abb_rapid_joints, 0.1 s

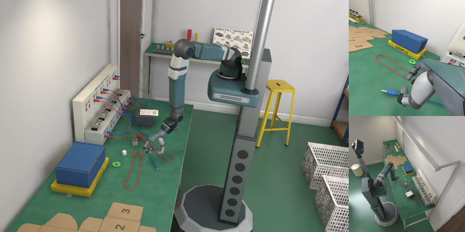R joints -48 70 115 -49 39, 363 382 858, -13 41 -90, 95 30 0, 12, tips 18 28 107, 18 66 108, 6 44 74. Torso joints 830. Base. Camera 48 1718 1824, 15 -87 -47, -97 -21 8
MoveAbsJ [-47.6,69.8,115.4,-49.1,38.9], vmax, fine, tool0;
g_MoveTo 11.6;
Set_thumb [17.5,28.3,106.5];
Set_index [17.6,66.1,107.9];
Set_middle [6.3,43.7,74.2];
Set_torso [830.3];
Set_base [0.0,0.0,0.0];

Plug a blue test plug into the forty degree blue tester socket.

MoveAbsJ [-48.1,73.4,112.6,-50.4,39.0], vmax, fine, tool0;
g_MoveTo 11.9;
Set_thumb [17.5,28.1,107.2];
Set_index [17.6,66.2,108.0];
Set_middle [6.3,43.7,74.1];
Set_base [0.2,0.0,0.0];
